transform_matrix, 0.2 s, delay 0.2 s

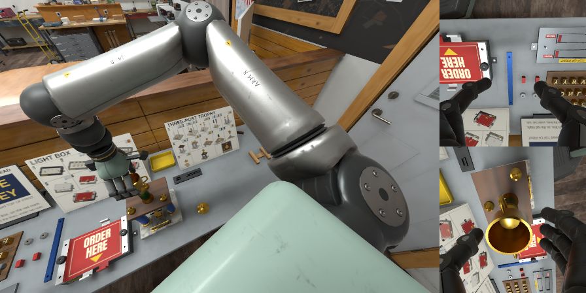R 488 32 336, -2 1 -100, -93 36 2, 74, tips 0 -49 145, 23 44 147, 0 43 147, -23 44 147. L 513 500 262, -1 0 -100, 33 94 0, 55, tips 0 37 145, 23 -102 129, 0 -36 147, -23 -103 129. Base. Camera 117 -47 785, 51 -42 -75, -63 -77 0
right matrix: -0.364 -0.931 -0.015 0.488 -0.931 0.364 0.006 0.032 0.000 0.016 -1.000 0.336; gripper: 0.074; thumb: 0.000 -0.049 0.145; index: 0.023 0.044 0.147; middle: 0.000 0.043 0.147; ring: -0.023 0.044 0.147
left matrix: -0.943 0.333 -0.005 0.513 0.333 0.943 -0.002 0.500 0.004 -0.004 -1.000 0.262; gripper: 0.055; thumb: 0.000 0.037 0.145; index: 0.023 -0.102 0.129; middle: 0.000 -0.036 0.147; ring: -0.023 -0.103 0.129
base: 0.000 0.000 0.000

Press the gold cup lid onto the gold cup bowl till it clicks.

right matrix: -0.364 -0.931 -0.014 0.475 -0.931 0.364 0.005 0.015 0.000 0.015 -1.000 0.362; gripper: 0.072; thumb: 0.000 -0.046 0.145; index: 0.023 0.044 0.146; middle: 0.000 0.044 0.147; ring: -0.023 0.044 0.146
left matrix: -0.943 0.333 -0.004 0.513 0.333 0.943 -0.002 0.500 0.003 -0.003 -1.000 0.262; gripper: 0.056; thumb: 0.000 0.038 0.145; index: 0.023 -0.101 0.130; ring: -0.023 -0.102 0.129
